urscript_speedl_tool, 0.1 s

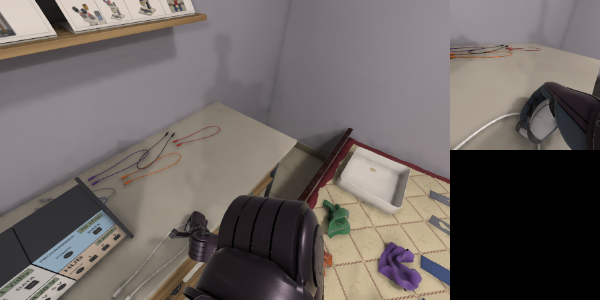R -143 691 298, -52 84 15, 28 0 96, 0, tips 15 32 90, 16 43 91, 6 37 56, -8 34 50, -18 34 46. Base. Head -65 44. Camera 1489, 0 70 71, 100 0 0

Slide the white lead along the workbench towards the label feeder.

speedl(in_tool([0.000, 0.000, 0.000, 0.00, 0.00, 0.00]), a=5)
rq_move(255)
set_thumb([0.001, 0.012, -0.004])
set_index([0.000, 0.000, 0.000])
set_middle([0.000, 0.000, 0.000])
set_ring([0.000, 0.000, 0.000])
set_little([0.000, 0.000, 0.000])
set_base([0.000, 0.000, 0.00])
set_head([0.00, 0.00])
